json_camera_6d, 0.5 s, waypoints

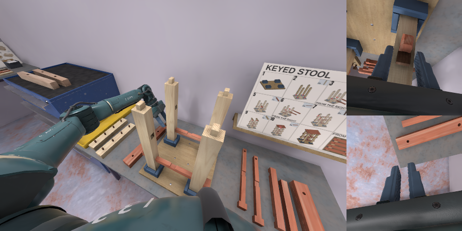R 458 233 158, 1 76 65, 48 -57 66, 14. L -48 42 671, 49 80 35, 45 -58 68, 36. Base. Head 15 41. Camera 632, 0 -76 -65
{"right": {"position": [0.458, 0.233, 0.158], "rotation": [-0.878, -0.308, 0.367, 0.479, -0.574, 0.664], "gripper": 0.014}, "left": {"position": [-0.048, 0.042, 0.671], "rotation": [-0.744, 0.176, 0.644, 0.450, -0.580, 0.679], "gripper": 0.036}, "base": [0.000, 0.000, 0.000], "head": [0.260, 0.708]}

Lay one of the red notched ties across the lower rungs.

{"right": {"position": [0.458, 0.233, 0.158], "rotation": [-0.878, -0.308, 0.367, 0.479, -0.574, 0.664], "gripper": 0.014}, "left": {"position": [-0.045, 0.041, 0.671], "rotation": [-0.743, 0.176, 0.646, 0.451, -0.581, 0.677], "gripper": 0.037}, "base": [0.000, 0.000, 0.000], "head": [0.259, 0.708]}
